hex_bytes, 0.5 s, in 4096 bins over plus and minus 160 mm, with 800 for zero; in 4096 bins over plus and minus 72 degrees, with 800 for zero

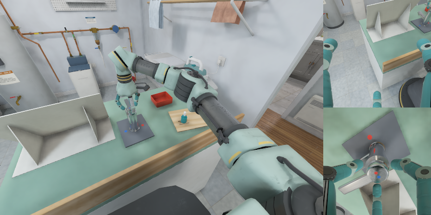R -154 395 491, 0 100 0, -54 0 -84, 56, tips 0 -36 146, 31 18 146, -31 18 147. L -532 226 -125, -11 51 86, 85 -40 35, 142, tips 0 82 147, 71 -41 147, -71 -41 147. Base. Head -25 39. Camera 556, 0 63 78, 100 0 0

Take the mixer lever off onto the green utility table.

805802807800800800ABE8008318057D17E27FF8407DD803800800800800800800000800800800800800800800800800800800800800800
